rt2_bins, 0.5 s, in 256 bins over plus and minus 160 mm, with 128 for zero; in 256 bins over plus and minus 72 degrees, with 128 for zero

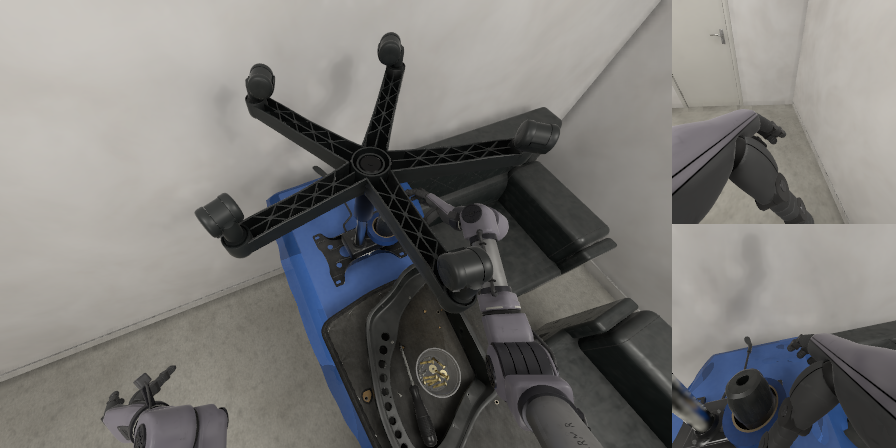R 643 -283 989, 9 71 -70, 99 -11 1, 96, tips 15 -30 113, 28 123 113, 5 124 114, -18 123 110, -43 115 93. L 295 402 995, 60 17 -78, 36 -93 8, 96, tips 15 12 123, 26 -105 124, 5 -106 125, -16 -106 122, -40 -102 103. Base. Head -8 59. Camera 227 -9 1701, 51 -7 -86, -13 -99 0

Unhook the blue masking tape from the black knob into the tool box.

0 128 139 115 128 128 128 0 128 132 131 127 124 131 128 124 131 128 124 131 129 122 134 128 128 128 128 128 128 0 128 128 128 128 128 128 128 128 128 128 128 128 128 128 128 128 128 128 128 128
